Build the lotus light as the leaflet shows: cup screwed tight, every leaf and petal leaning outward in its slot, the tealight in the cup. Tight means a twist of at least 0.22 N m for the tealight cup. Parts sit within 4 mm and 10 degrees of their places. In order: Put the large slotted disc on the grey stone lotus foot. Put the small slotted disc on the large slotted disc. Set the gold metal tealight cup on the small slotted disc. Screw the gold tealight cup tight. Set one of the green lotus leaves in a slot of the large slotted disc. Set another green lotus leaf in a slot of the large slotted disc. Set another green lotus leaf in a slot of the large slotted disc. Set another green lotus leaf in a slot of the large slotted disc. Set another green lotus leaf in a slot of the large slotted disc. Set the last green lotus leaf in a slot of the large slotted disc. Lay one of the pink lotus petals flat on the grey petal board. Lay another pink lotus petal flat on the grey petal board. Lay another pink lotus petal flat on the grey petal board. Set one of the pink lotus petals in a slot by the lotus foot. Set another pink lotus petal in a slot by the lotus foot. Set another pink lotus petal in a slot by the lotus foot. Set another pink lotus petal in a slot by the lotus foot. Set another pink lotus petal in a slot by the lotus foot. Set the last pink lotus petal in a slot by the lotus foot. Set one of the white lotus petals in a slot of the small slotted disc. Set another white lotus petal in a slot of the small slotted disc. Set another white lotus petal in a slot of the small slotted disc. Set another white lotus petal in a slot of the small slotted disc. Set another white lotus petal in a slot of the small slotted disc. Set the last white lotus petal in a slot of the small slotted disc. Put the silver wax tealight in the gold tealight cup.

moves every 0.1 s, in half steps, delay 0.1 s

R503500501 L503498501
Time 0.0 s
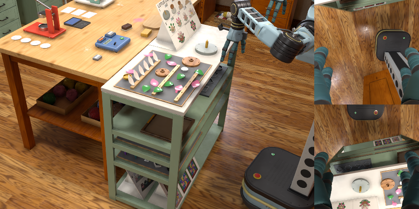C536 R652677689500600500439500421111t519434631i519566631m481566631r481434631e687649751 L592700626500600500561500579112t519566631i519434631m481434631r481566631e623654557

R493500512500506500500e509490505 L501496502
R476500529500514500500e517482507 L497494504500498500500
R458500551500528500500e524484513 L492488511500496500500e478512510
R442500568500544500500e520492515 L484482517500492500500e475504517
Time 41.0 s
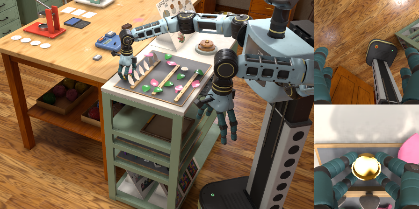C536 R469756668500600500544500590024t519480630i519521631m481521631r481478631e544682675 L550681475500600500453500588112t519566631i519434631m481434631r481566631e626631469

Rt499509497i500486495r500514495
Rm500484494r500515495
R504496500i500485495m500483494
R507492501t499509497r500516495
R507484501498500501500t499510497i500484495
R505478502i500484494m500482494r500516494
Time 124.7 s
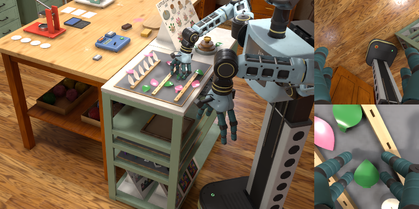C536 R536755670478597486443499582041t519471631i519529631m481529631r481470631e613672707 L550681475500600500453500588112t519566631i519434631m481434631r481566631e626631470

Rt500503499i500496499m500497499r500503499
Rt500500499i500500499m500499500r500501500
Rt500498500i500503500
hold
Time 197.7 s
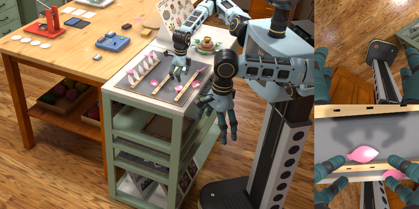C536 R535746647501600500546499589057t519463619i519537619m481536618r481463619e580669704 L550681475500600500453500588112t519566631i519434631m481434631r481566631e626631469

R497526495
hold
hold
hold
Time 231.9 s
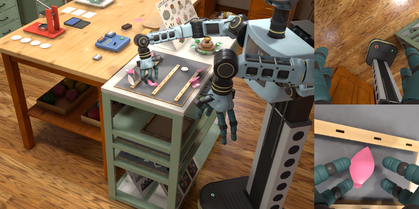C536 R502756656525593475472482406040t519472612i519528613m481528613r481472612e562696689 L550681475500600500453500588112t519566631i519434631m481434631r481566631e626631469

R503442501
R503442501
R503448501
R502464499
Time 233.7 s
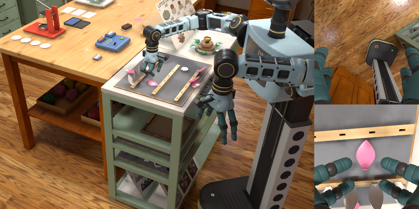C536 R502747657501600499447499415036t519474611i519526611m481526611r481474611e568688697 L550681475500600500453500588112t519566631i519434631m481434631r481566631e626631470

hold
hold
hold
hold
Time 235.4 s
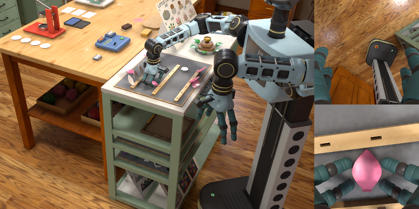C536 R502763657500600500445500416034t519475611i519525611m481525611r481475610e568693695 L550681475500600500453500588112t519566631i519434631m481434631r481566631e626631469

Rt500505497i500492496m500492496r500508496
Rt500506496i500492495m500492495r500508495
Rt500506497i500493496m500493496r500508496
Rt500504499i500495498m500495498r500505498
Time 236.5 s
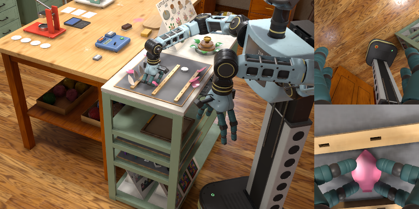C536 R502763657500600500445500416023t519480608i519520609m481518607r481481608e568693695 L550681475500600500453500588112t519566631i519434631m481434631r481566631e626631469

R503482501
R503478501
R501474502
R500472500
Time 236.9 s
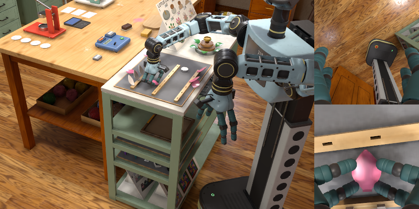C536 R502760657500600500445500416023t519480608i519520609m481518607r481481608e568692695 L550681475500600500453500588112t519566631i519434631m481434631r481566631e626631469

R500468500
R502466499
R502472499
hold
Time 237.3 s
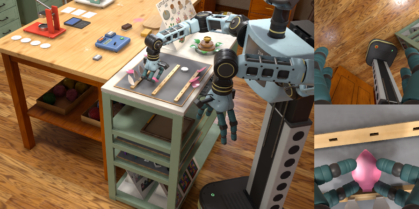C536 R502756657500600500445500416023t519480608i519520609m481518607r481481608e568690696 L550681475500600500453500588112t519566631i519434631m481434631r481566631e626631469

hold
R503498501502500499500
hold
hold
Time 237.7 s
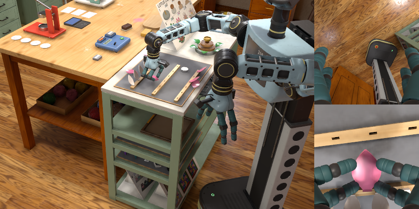C536 R502754657500600500445500416023t519480608i519520609m481518607r481481608e568690696 L550681475500600500453500588112t519566631i519434631m481434631r481566631e626631469

hold
R516486492498500496500
R532476483494500492500
R556472469489498481500
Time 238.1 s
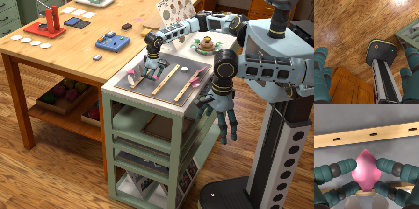C536 R504753656502600500445501416023t519480608i519520609m481518607r481481608e568690696 L550681475500600500453500588112t519566631i519434631m481434631r481566631e626631469

R573476458484496470500
R587480450477494458500
R594484446471494449500
R596484445468494442500
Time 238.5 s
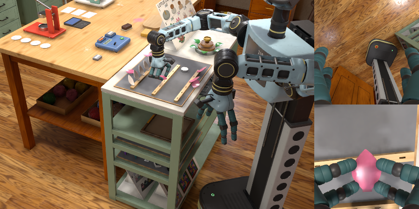C536 R517750648520597489447502415023t519480608i519519609m481518607r481482608e569689697 L550681475500600500453500588112t519566631i519434631m481434631r481566631e626631469

R596484445465494441500
R594484446465494441500
R592486447467496445500
R587488450472496451500
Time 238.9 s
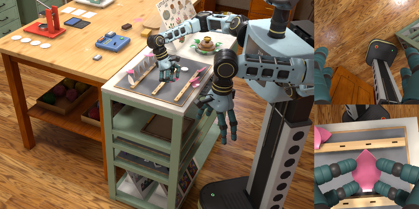C536 R532747639549583473450502413022t519480608i519519609m481518607r481482608e568692696 L550681475500600500453500588112t519566631i519434631m481434631r481566631e626631469

R581488452476496458500
R573494458481498469500
R563502465486498476500
R544516477
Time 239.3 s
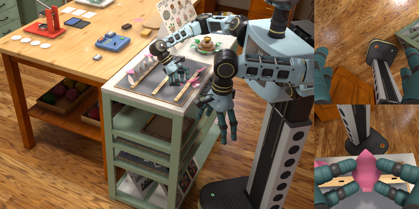C536 R544746632564569466452501412022t519480608i519519609m481518607r481482608e569694696 L550681475500600500453500588112t519566631i519434631m481434631r481566631e626631469

R527526487
R513524494
hold
hold
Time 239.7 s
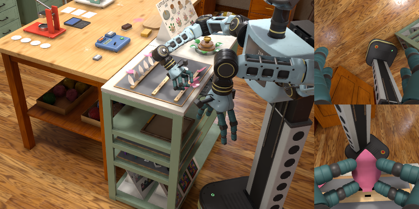C536 R547749630567566465452501412023t519480608i519519609m481518607r481482608e570696695 L550681475500600500453500588112t519566631i519434631m481434631r481566631e626631470

R503502501
hold
hold
R493502503498502501500
R486504507496502502500
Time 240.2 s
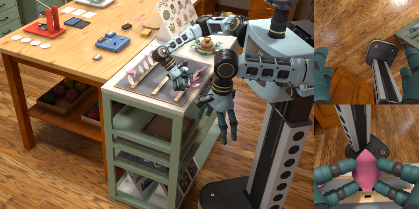C536 R547750630566566465452501412023t519480608i519519609m481518607r481482608e570696695 L550681475500600500453500588112t519566631i519434631m481434631r481566631e626631469

R486508507
R491512504
R499512503
R501512502
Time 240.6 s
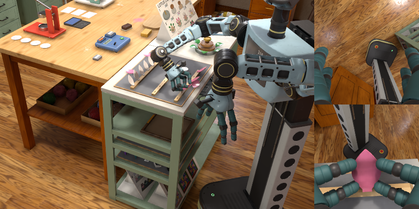C536 R545751631566566463452499413023t519480608i519519609m481518607r481482608e569697695 L550681475500600500453500588112t519566631i519434631m481434631r481566631e626631469

R503512501
R500512500
hold
hold
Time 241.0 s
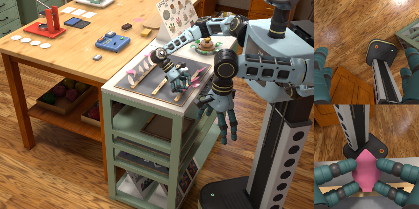C536 R545753631566566463452499413023t519480608i519519609m481518607r481482608e569698694 L550681475500600500453500588112t519566631i519434631m481434631r481566631e626631469

hold
R503500501
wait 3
R502502499
R502504499
R502506499
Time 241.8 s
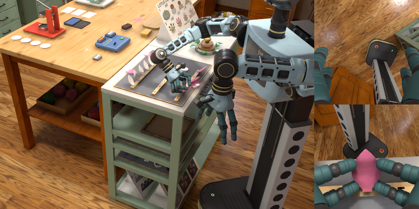C536 R545754631566566463452499413023t519480608i519519609m481518607r481482608e569698694 L550681475500600500453500588112t519566631i519434631m481434631r481566631e626631469

R503506501
Rt500500499i500499499m500500501r500501500
Rt500498500i500501500m500503501r500498501
Rt500497501i500503501m500504502r500496502
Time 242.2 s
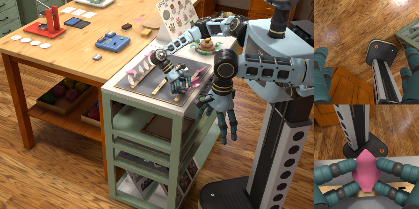C536 R545755631566566463452499413023t519480608i519520609m481519608r481481608e569698694 L550681475500600500453500588112t519566631i519434631m481434631r481566631e626631469

Rm500504501r500496501
Rm500503501r500496501
Rt500497501i500504501m500504501r500496501
Ri500503500
Rt500498500
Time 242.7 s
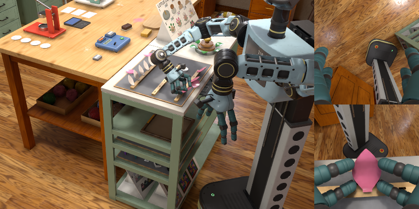C536 R545755631566566463452499413030t519476609i519523610m481523609r481476609e569698694 L550681475500600500453500588112t519566631i519434631m481434631r481566631e626631469

Rr500499500
Rt500499501i500502501m500502501r500498501
hold
Rt500499501
hold
Rt500498501i500502501m500502501r500499501
hold
Rm500501501r500499501
Ri500501501m500501501
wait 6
R483480510
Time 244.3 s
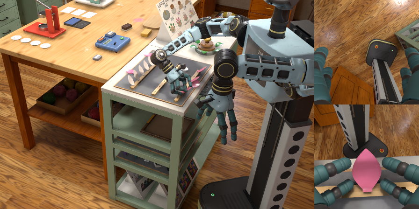C536 R545755631566566463452499413038t519473611i519528612m481528612r481473612e569698694 L550681475500600500453500588112t519566631i519434631m481434631r481566631e626631469

R462460523498500501500
R444432536495494507500
R438418543489486514500t500501500i500499500m500499500r500501500
R435422549479470526500t500501500
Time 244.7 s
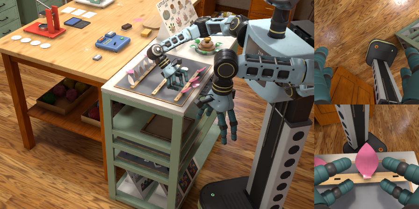C536 R537746636565567463454496411038t519473611i519528612m481527612r481473612e567696694 L550681475500600500453500588112t519566631i519434631m481434631r481566631e626631469

R436438551469456537500t500501500
R436460551462442545500t500499500
R437476550459436548500t500499500e481484493
R439486549460430550500r500499500
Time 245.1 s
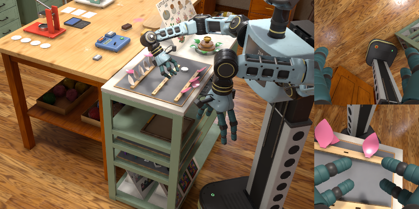C536 R527738644558574466483471406037t519473611i519527612m481527612r481474612e565693693 L550681475500600500453500588112t519566631i519434631m481434631r481566631e626631469

R441492548462428551500
R445496546464424550500
R446498546466422549500e487484495
R447498543468418549500
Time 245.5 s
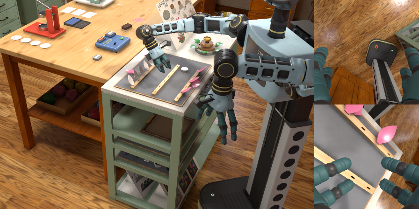C536 R517737652549582472530453417037t519473611i519527612m481527612r481473612e562691692 L550681475500600500453500588112t519566631i519434631m481434631r481566631e626631469

R449498542471416550500
R449500542474416548500
R449500542476414547500
R449500542479412543500
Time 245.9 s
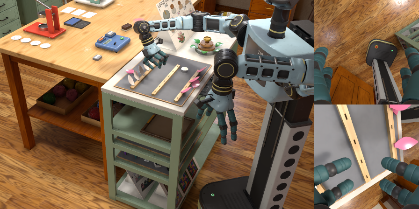C536 R508737659538590478574456449037t519473611i519527612m481527612r481473612e561689692 L550681475500600500453500588112t519566631i519434631m481434631r481566631e626631469

R448498540480410543500
R448498540484408541500
R448500540488408539500
R449500542489408538500
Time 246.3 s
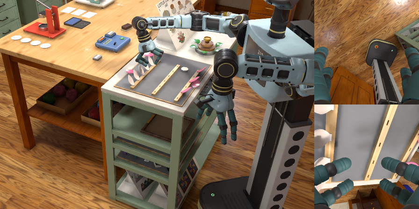C536 R499737666527595485596473497037t519473611i519527612m481527612r481473612e560689691 L550681475500600500453500588112t519566631i519434631m481434631r481566631e626631469

R447500543493408537500
R444500545497408535500
R442502545499408531500
R439506549501410530500
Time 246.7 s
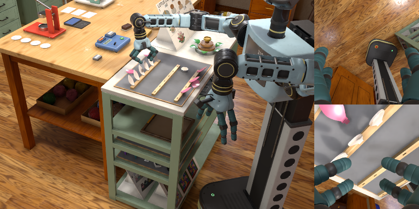C536 R490737673514599491589491545037t519473611i519527612m481527612r481473612e558688690 L550681475500600500453500588112t519566631i519434631m481434631r481566631e626631469

R439510549504412527500
R441518548505420524500
R444528545508432521500
R450542539508450516500
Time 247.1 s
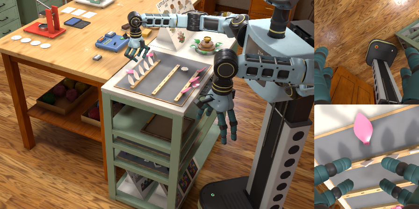C536 R480740681504600497560500580037t519473611i519527612m481527612r481473612e555688687 L550681475500600500453500588112t519566631i519434631m481434631r481566631e626631469

R460554532505470511500
R473558522503484507500
R485554511
R495538504
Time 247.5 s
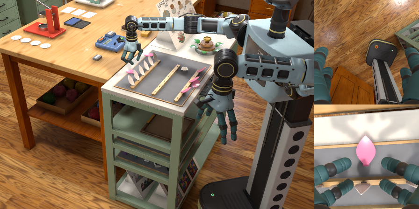C536 R474749686500600499549501587037t519473611i519527612m481527612r481473612e551690682 L549681475500600500453500588112t519566631i519434631m481434631r481566631e626631469

hold
hold
hold
hold
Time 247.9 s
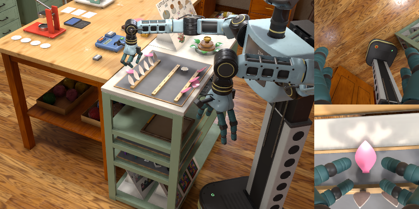C536 R474751686500600499549501587037t519473611i519527612m481527612r481473612e551691682 L550681475500600500453500588112t519566631i519434631m481434631r481566631e626631469

R501514497
R501528497502500499500
R501540497502498499500
R501542497
R502538499
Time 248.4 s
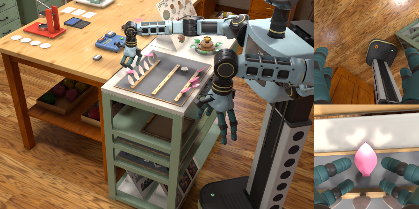C536 R474756685500600500548500588037t519473611i519527612m481527612r481473612e550692680 L550681475500600500453500588112t519566631i519434631m481434631r481566631e626631469

R502534499
R502528499
R502522499i500501500
R502514499t500502499i500497499m500497499r500504499
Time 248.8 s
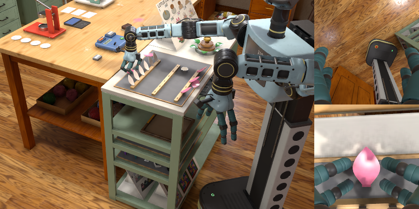C536 R474762685500600500548500588037t519473611i519527612m481527612r481473612e549694678 L550681475500600500453500588112t519566631i519434631m481434631r481566631e626631469

R502508499i500499498m500499498r500502498
Rt500502499i500497499m500498499r500503499
Rt500504498i500494497m500495497r500506497
Rt500505497i500492496m500492496r500508496
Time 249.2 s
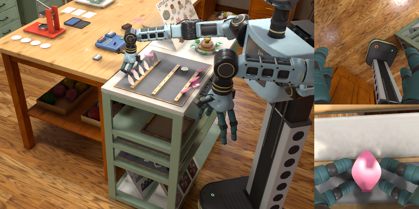C536 R474763685500600500548500588034t519475610i519525611m481525610r481475610e549694677 L550681475500600500453500588112t519566631i519434631m481434631r481566631e626631469

Rt500503499i500498499m500497499r500503499
Rt500505500i500495500m500495500r500505500
Ri500501501m500501501r500499501
Rt500503500
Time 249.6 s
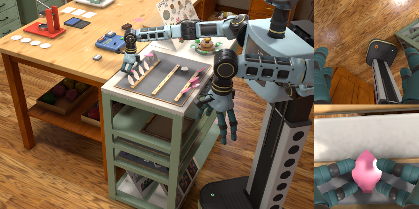C536 R474763685500600500548500588023t519480609i519520609m481520609r481480609e549694677 L550681475500600500453500588112t519566631i519434631m481434631r481566631e626631469

Rt500500499i500497498m500497498r500502498
Rt500501498i500495497m500495497r500505497
Rr500505498
Rt500502499i500495498m500496499
Rr500504499
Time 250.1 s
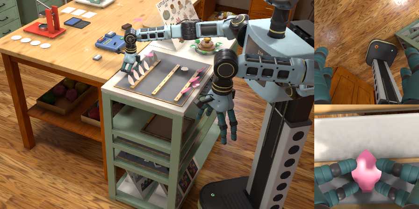C536 R474763685500600500548500588022t519480609i519519609m481518608r481481608e549694677 L550681475500600500453500588112t519566631i519434631m481434631r481566631e626631469

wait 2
R504496500
R506490499
R506484499
R506478499
R504474500
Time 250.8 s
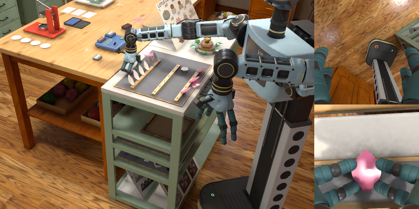C536 R474762685500600500548500588022t519480609i519519609m481518608r481482608e550694679 L550681475500600500453500588112t519566631i519434631m481434631r481566631e626631469

R504470500
R502466499
R502464499
R502472499
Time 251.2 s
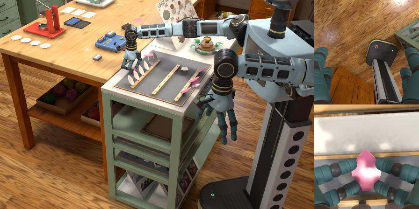C536 R474757685500600500548500588022t519480609i519519609m481518608r481482608e551692680 L550681475500600500453500588112t519566631i519434631m481434631r481566631e626631469

hold
hold
hold
hold
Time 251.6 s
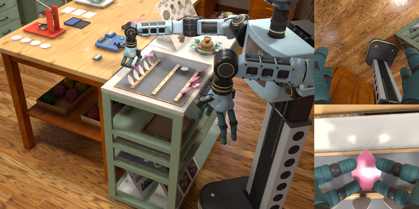C536 R474755685500600500548500588022t519480609i519519609m481518608r481482608e551692681 L550681475500600500453500588112t519566631i519434631m481434631r481566631e626631469

hold
Re499484503
Re495476504
Re496466506
Re495464504
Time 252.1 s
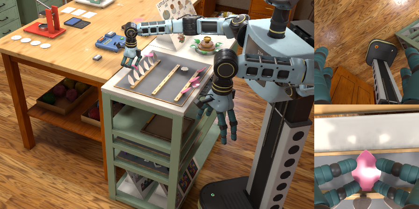C536 R474755685500600500548500588022t519480609i519519609m481518608r481482608e550689682 L550681475500600500453500588112t519566631i519434631m481434631r481566631e626631469

Re492462502
Re493466499
Re492466497
Re491470495
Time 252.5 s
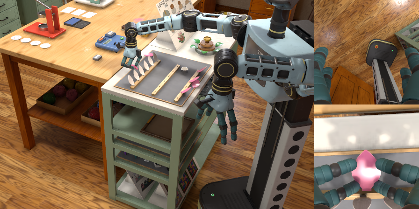C536 R474755685500600500548500588022t519480609i519519609m481518608r481482608e549683682 L550681475500600500453500588112t519566631i519434631m481434631r481566631e626631469

hold
hold
R504498500
hold
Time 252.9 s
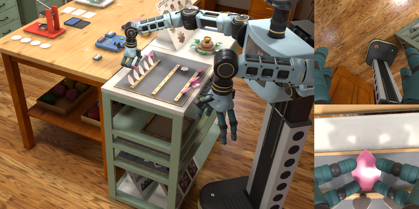C536 R474755685500600500548500588022t519480609i519519609m481518608r481482608e549680682 L550681475500600500453500588112t519566631i519434631m481434631r481566631e626631469

hold
hold
R509472500500502500500
R519446502499506498500
R529426504497522495500
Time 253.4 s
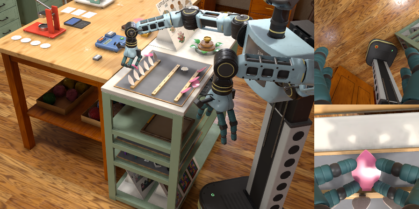C536 R475753685500600500548500587022t519480609i519519609m481518608r481482608e550679684 L549681475500600500453500588112t519566631i519434631m481434631r481566631e626631469

R538422506495542489500
R547430506495562485500
R556440506497576479500
R563454507497584475500
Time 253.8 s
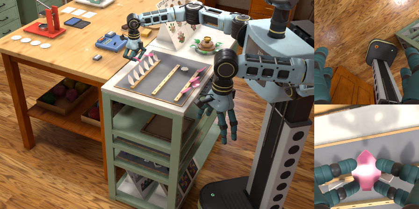C536 R481741686505600497567499574022t519480609i519519609m481518608r481482608e555675689 L550681475500600500453500588112t519566631i519434631m481434631r481566631e626631469

R568468507499588474500e523484520 Le496500500
R568478507502590472500
R569488509505590469500
R566492508507590468500
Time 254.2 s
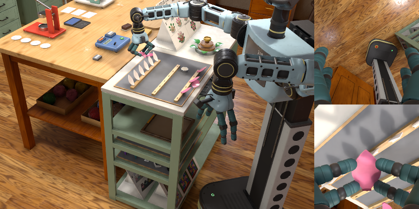C536 R491736687515598492593488534022t519480609i519519609m481518608r481482608e559673693 L550681475500600500453500588112t519566631i519434631m481434631r481566631e626631469

R566496508509590467500
R563498507512588465500
R563500507514588464500
R562500508518588463500
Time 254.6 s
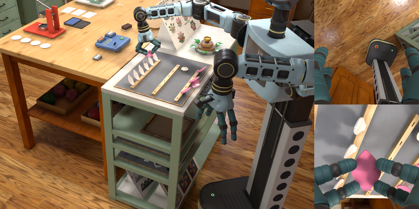C536 R501736688527595486595471486022t519480609i519519609m481518608r481482608e563673696 L550681475500600500453500588112t519566631i519434631m481434631r481566631e626631469

R562500508521586461500
R563500507523586460500
R563500507525584459500
R563500507528582460500
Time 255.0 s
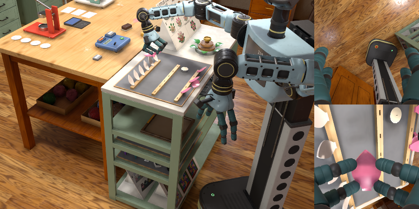C536 R511736690539590481569458441022t519480609i519519609m481518608r481482608e566674698 L550681475500600500453500588112t519566631i519434631m481434631r481566631e626631469

R563500507531580459500
R565500507532578456500
R566500508534576455500
R568500507536574454500
